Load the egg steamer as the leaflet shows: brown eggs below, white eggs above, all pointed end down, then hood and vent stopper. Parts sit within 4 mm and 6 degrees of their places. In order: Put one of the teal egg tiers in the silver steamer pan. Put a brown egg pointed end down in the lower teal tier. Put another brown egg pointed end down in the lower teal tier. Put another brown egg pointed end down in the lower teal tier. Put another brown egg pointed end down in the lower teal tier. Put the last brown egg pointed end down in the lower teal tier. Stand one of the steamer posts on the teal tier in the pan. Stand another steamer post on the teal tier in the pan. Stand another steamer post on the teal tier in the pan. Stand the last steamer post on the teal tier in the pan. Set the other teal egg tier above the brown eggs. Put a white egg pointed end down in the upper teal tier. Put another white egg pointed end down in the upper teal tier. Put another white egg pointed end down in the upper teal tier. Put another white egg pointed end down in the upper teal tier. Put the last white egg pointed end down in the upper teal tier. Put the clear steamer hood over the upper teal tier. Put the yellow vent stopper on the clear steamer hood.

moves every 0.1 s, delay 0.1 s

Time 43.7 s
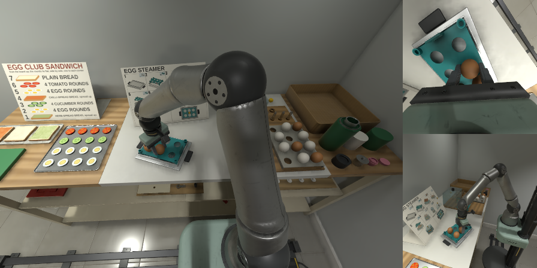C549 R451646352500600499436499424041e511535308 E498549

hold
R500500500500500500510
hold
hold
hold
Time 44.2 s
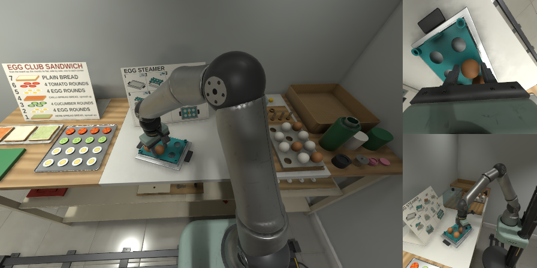C549 R451646352500600499436499424051e511535308 E498549

R500494500
R500483500
R507477500
R520478501
R534481501
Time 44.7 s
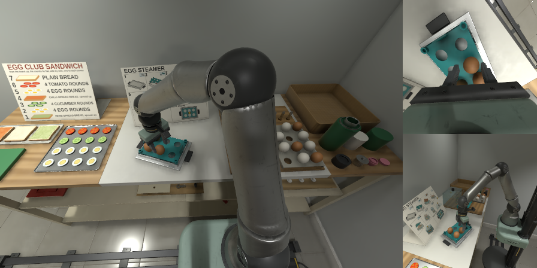C549 R455637353499600500435499424051e515531303 E498549

R545485501500501499500
R552490502
R554493502
R554495502500500500500
R554496501
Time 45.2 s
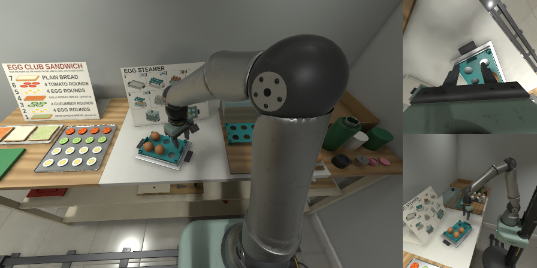C549 R483632353500600500435500424051e527524291 E498549

R554497502500501500500
R555498502
R554499502
R554499501500501499500
R554499501
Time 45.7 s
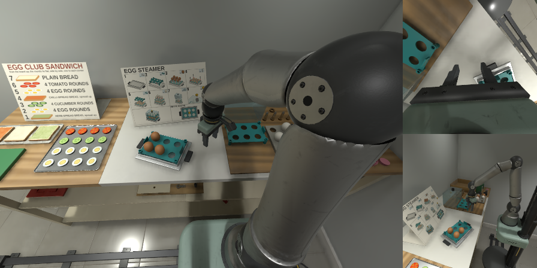C549 R513631354499600500434500425051e533521282 E498549

R555499502
R555500502
R554501502
R554500502500501499500
R554500502
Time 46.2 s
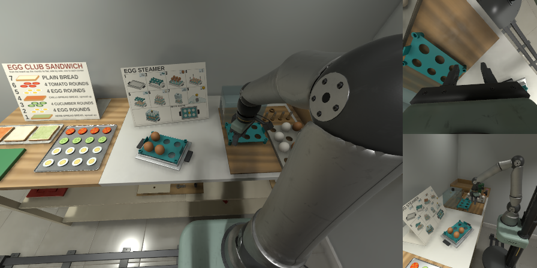C549 R544631355500600500433500426051e538521280 E498549

R554501501500501500500
R554501502
R554501502
R554502502
R555503502500501499500
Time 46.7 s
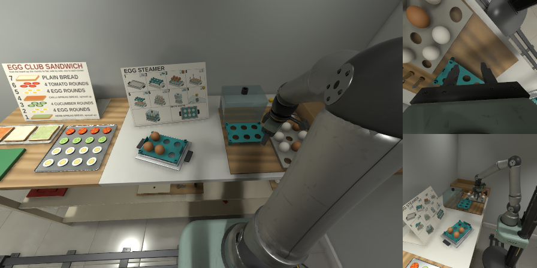C549 R574631356499600500433500426051e546523286 E498549

R555503502
R554504502
R553506501
R545508501
R533509501
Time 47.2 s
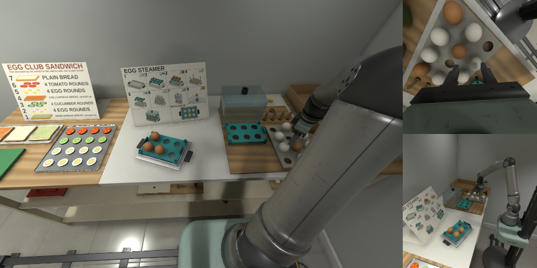C549 R603634357500600500432500427051e558528294 E498549

R519508501
R508504501
hold
R499500500500501500500
hold
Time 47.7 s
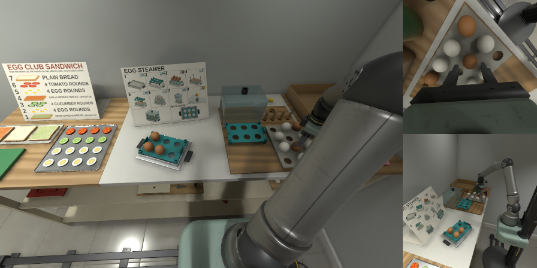C549 R608636357500600500432500427051e561530296 E498549

R500500500
hold
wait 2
R500510500
R500520500e509505505
R500522500
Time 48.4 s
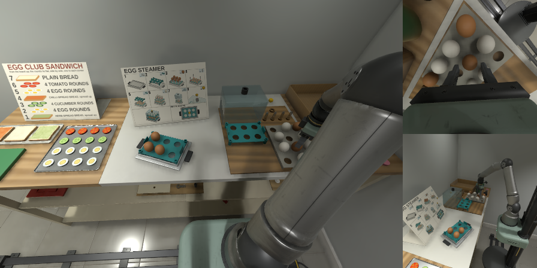C549 R608641357500600500431500427051e563531297 E498549

R501518500
R500513501
R500508500
R500504499
hold
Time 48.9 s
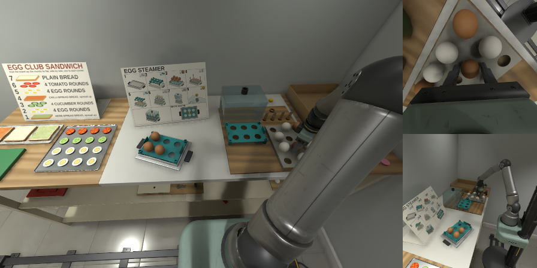C549 R608647357500600500431500427051e566533299 E498549

hold
R499500500500500500487
hold
R500500500
hold
R500498500
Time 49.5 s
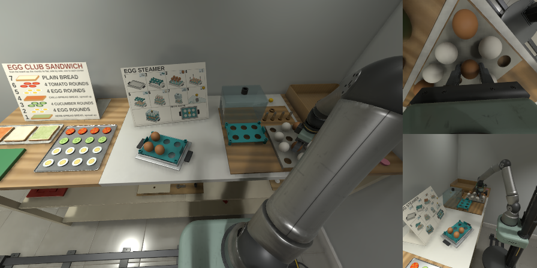C549 R608647357500600500431500427041e566533299 E498549

R500488500
R498475501
R491465501
R481462501
R468466502500501500500
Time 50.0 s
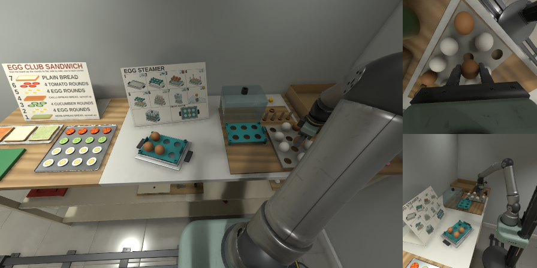C549 R604633357500600500431500427041e559529293 E498549

R457473503500502500500
R450481504500502500500
R447488503500502500500
R447492503500502500500
R446495504500502501500
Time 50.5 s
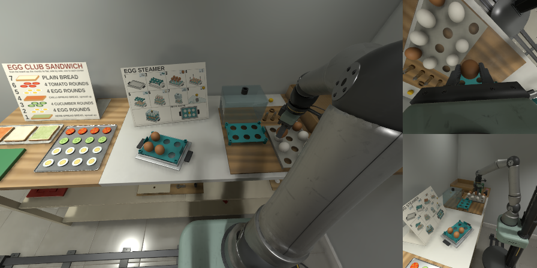C549 R577623359501600501429501430041e546523284 E498549

R446498504500502501500
R446500504499503500500
R446500504
R446502503500502501500
R446503503500503501500
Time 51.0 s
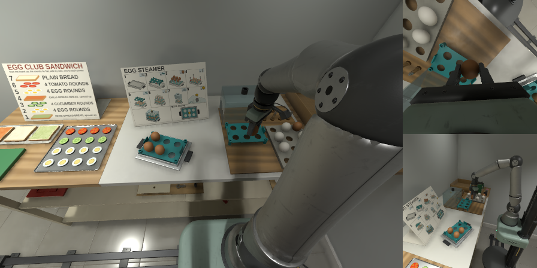C549 R547623361501600500425500433041e539522282 E498549

R446504504
R446505504500502500500
R446505504
R446505504500502501500
R446505504500503501500
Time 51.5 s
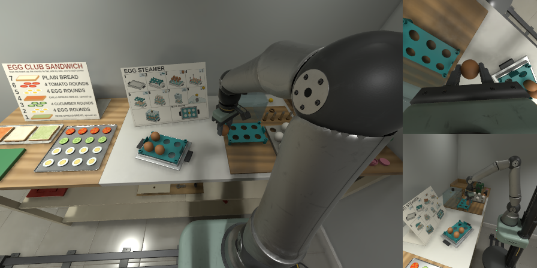C549 R516626363500600500423500437041e534523287 E498549

R446506503
R446506504501502500500
R446506504
R446507504500502500500
R446508503500503501500
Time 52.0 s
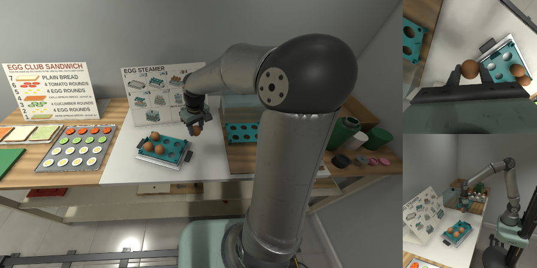C549 R486629366501600500420501440041e526527298 E498549

R447508503
R447509503500501500500
R450511504500502500500
R461513503
R475512501
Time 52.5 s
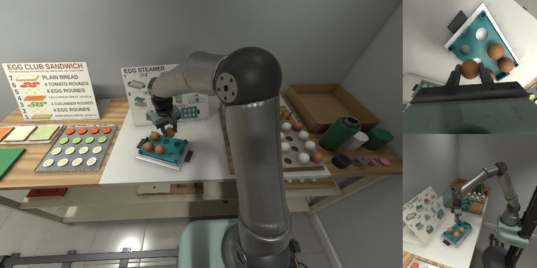C549 R459635367501600500418500443041e514535309 E498549

R488507501
hold
hold
hold
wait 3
R501507500
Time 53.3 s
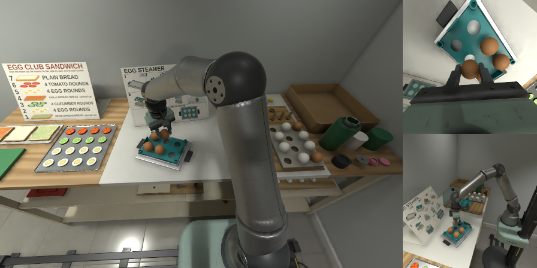C549 R456637368500600500418500443041e512536310 E498549

R501515499
R501517499
R500514499
R500511500
R500508500
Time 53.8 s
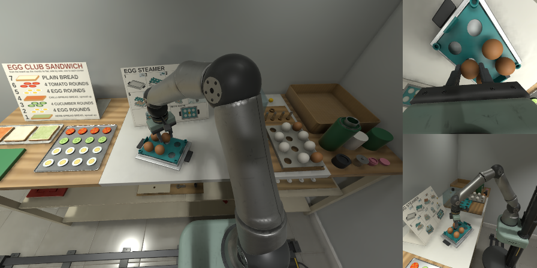C549 R456644367500600500418500443041e511538313 E498549

R500504500
hold
hold
R501500500499500500510
hold
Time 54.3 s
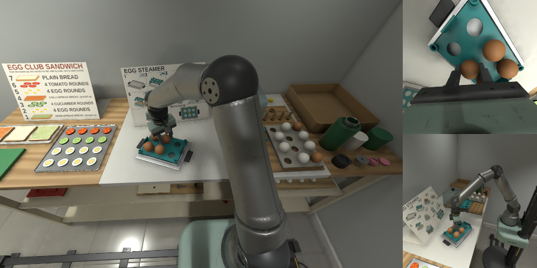C549 R456646367500600499418500443052e511539314 E498549

R500500500500500500500
hold
R500498500
R500489500
R502477500
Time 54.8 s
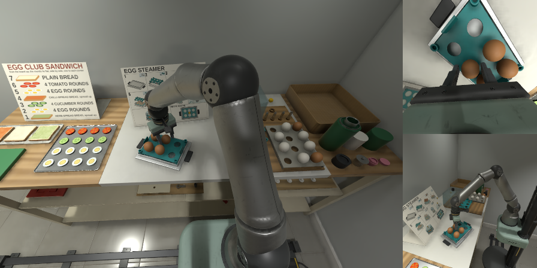C549 R456644367500600499418500443051e511538313 E498549

R513471502
R526471504
R538476505500499500500
R547482506500498500500
R552489507500498500500
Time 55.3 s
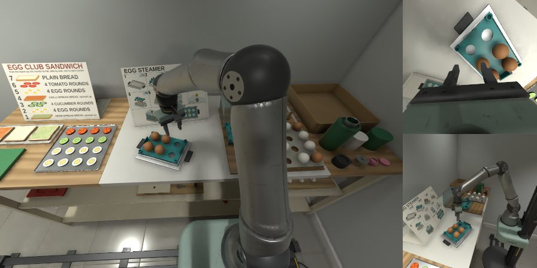C549 R472630369500600500419500441051e521531304 E498549

R553492507500498500500
R553494507499498500500
R554496507500498499500
R553498507500498499500
R553499507500498500500
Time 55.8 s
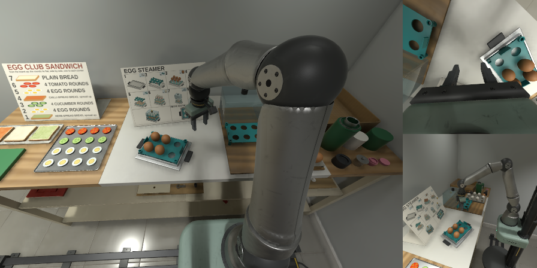C549 R502627373500600500421500438051e531527298 E498549

R554500507500498500500
R554500507500497500500
R553500508e518500501
R553501508500498499500
R553502507500498499500
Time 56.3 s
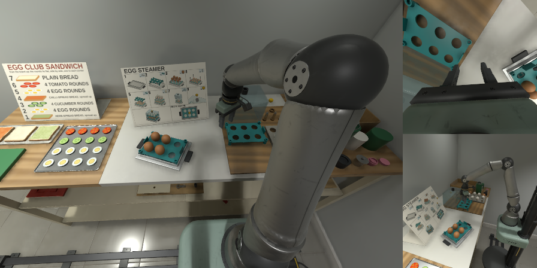C549 R532627377500600500424500435051e540527298 E498549

R553502507500498500500
R554502507500498500500
R553502507500498499500
R553503507500498499500
R553503507500498500500
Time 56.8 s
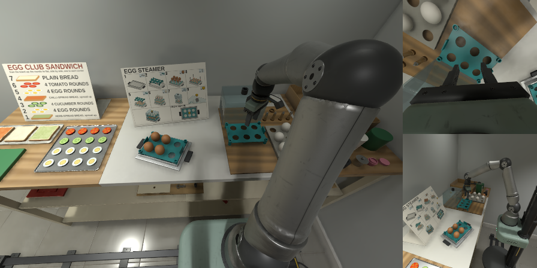C549 R562629381500600500427500432051e550530301 E498549

R554503507501498500500
R553503507501498500500
R553504507500498500500
R553504507500498499500
R553505507500498499500
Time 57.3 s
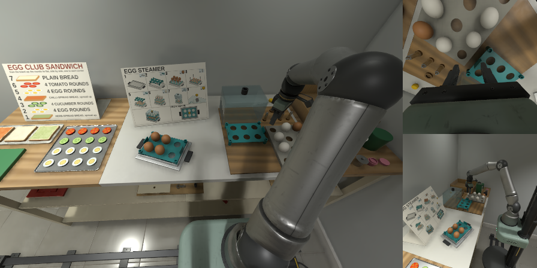C549 R592631385500600500430500429051e562536307 E498549

R553505507500498500500
R553507508
R550508506501499499500
R539510505
R525510503
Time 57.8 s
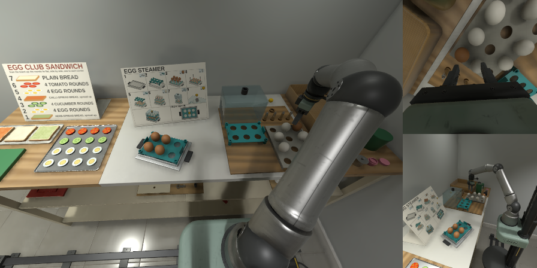C549 R619635388500600500432500427051e576547314 E498549

R511507502500500500500
hold
R500500500
hold
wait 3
R500511501
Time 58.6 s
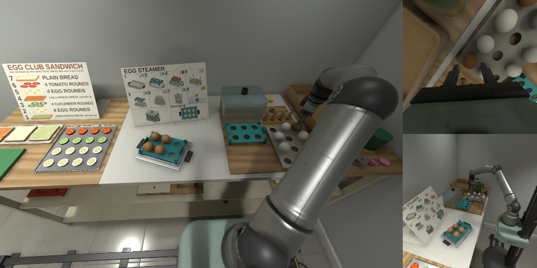C549 R622636389500600500432500427051e578549315 E498549

R500521501
R500522500
R500518499
R500513500
R500508500
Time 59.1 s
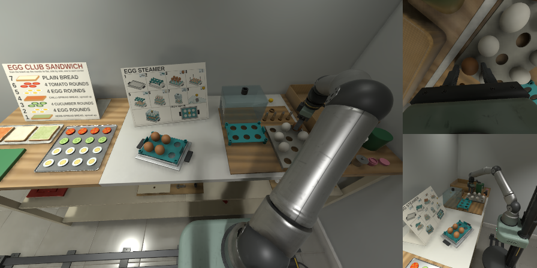C549 R622646389500600500432500427051e579552317 E498549

R500504500
hold
hold
R500500500500500500487
hold
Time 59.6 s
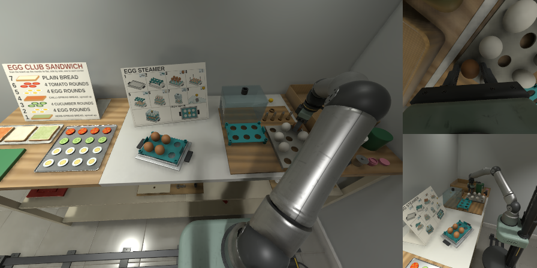C549 R622647389500600500432500427051e580553317 E498549

R500500500
hold
R500498500
R500488500
R498476500
R491466498
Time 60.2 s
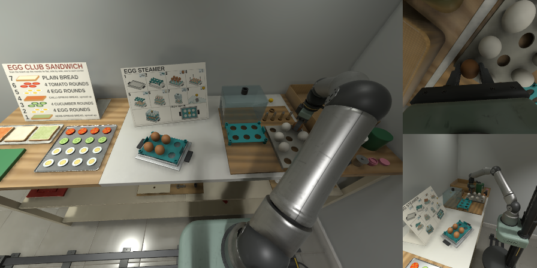C549 R622644389500600500432500427041e578551316 E498549

R481462495
R469466492500499500500
R459473489
R452481488
R450487487
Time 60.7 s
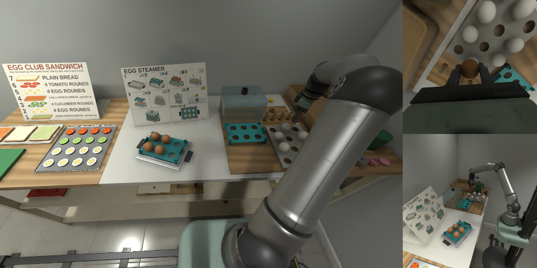C549 R606627385500600500432501426041e566537307 E498549

R449492487
R448494486500499500500
R448496486
R449498487
R449500487499499501500
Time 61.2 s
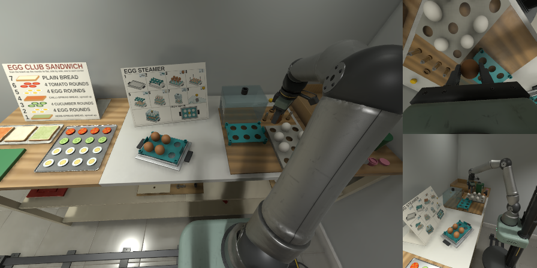C549 R577623377501600501433501426041e552528296 E498549

R448501487
R448502486
R449503486
R449504487500499500500
R448505487
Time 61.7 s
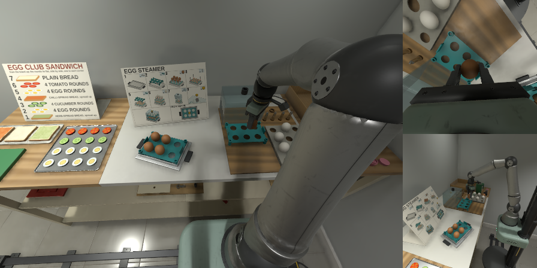C549 R548624370500600500434500425041e542524289 E498549

R448505486
R449505486
R449504487
R449505487500499501500
R448506486
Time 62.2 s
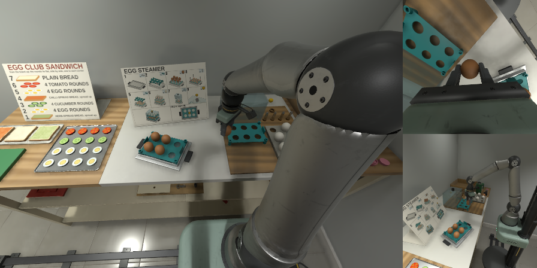C549 R520627362500600500434501425041e535523286 E498549

R448506486
R449506487500499500500
R448506487
R448507487
R449508487e490506516
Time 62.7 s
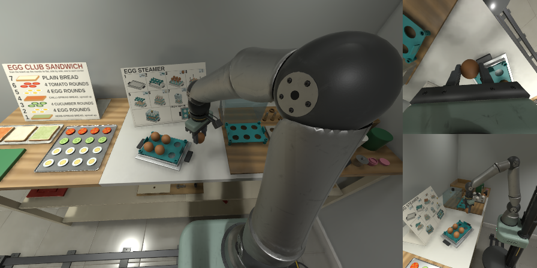C549 R490631355501600501435501424041e529524290 E498549

R450509487
R453510488
R462512490
R476512493
R489507497500499501500
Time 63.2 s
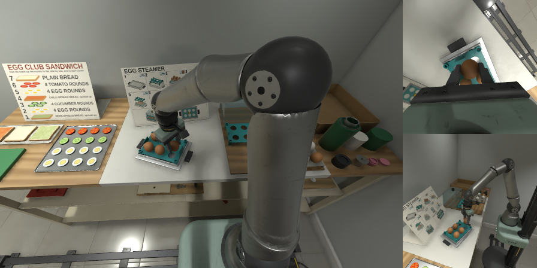C549 R466636349501600500435501424041e522528298 E498549

hold
R500499500500500500500
hold
hold
hold
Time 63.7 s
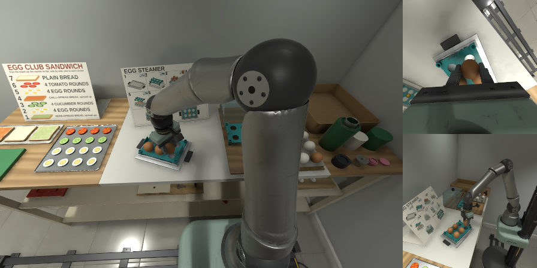C549 R465637348500600500436500423041e521528299 E498549

hold
R501508500
R502515500
R501516500
R500514500
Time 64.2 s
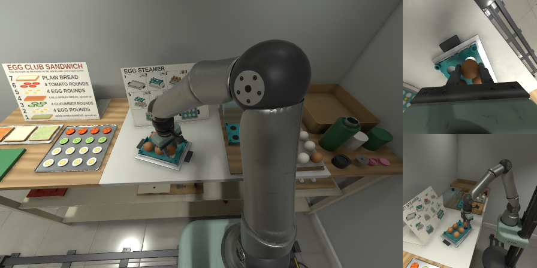C549 R465643348500600500436500423041e520529301 E498549

R499511500
R500509500
hold
hold
hold
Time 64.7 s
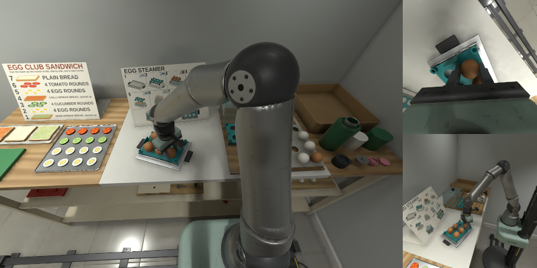C549 R465646348500600500436500423041e519531303 E498549

R501501500499500499510
hold
R501500500500500500500
hold
R500494500
R499484500
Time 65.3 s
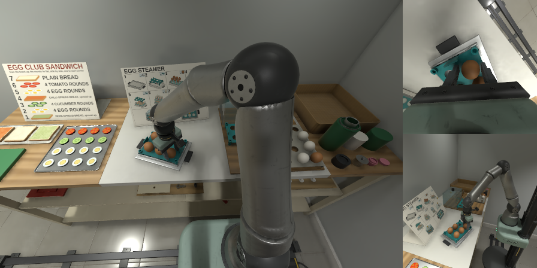C549 R465646348500600500436500423051e519530303 E498549

R507477499
R520477499
R534480499
R546486498500499500500
R553490498
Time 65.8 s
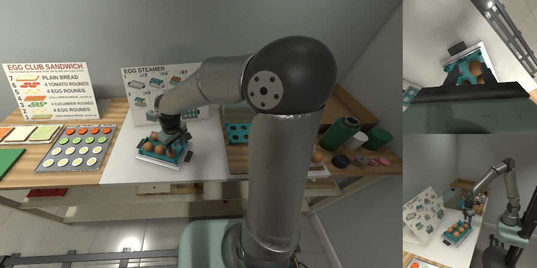C549 R476635348500600500436500423051e527524290 E498549

R555493498
R554495499500499500500
R555496499
R555497498499499499500
R555498498
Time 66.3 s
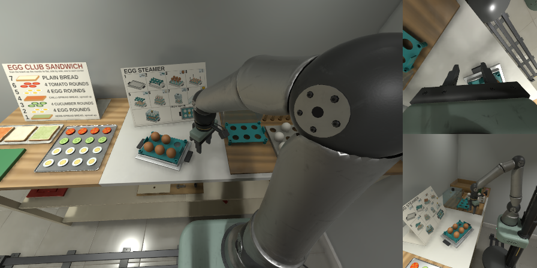C549 R507632347500600500437500422051e532520276 E498549

R555499498500499499500
R555499498
R555499498
R555499498500499500500
R555500498
